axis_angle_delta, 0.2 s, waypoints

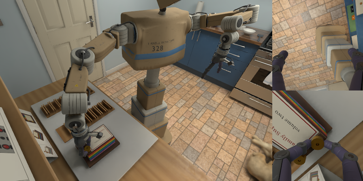R 375 -610 123, -1 -1 -100, 84 -55 0, 21, tips 0 -19 146, 0 18 147. L 321 217 266, -3 -1 -100, 0 -100 1, 126, tips 0 72 146, 0 -71 147. Base. Camera 759 -580 786, -65 37 -67, 47 88 4

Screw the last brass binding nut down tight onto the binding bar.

right position: 0.1 0.3 0.0; rotation: 0.00 0.00 -1.00 27.0; gripper: 0.6; thumb: 0.0 1.1 -0.4; index: 0.0 -1.8 -0.7
left position: 0.0 0.0 0.0; thumb: 0.0 0.0 0.0; index: 0.0 0.0 0.0
base: 0.0 0.0 0.0
